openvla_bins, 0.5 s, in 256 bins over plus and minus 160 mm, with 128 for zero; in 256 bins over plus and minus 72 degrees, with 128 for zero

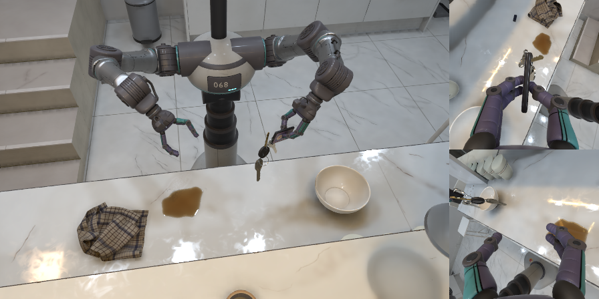R -96 -15 827, 65 69 34, -73 68 3, 54, tips 0 -33 96, 8 32 97, -8 32 97. L 147 -38 823, -55 73 40, -52 -67 52, 1, tips 0 9 96, 8 -4 96, -8 -4 96. Camera 863, 0 -62 -78

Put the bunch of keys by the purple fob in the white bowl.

63 177 141 135 123 163 166 128 128 128 128 128 128 128 128 128 197 130 130 129 109 100 0 128 128 128 128 128 128 128 128 128
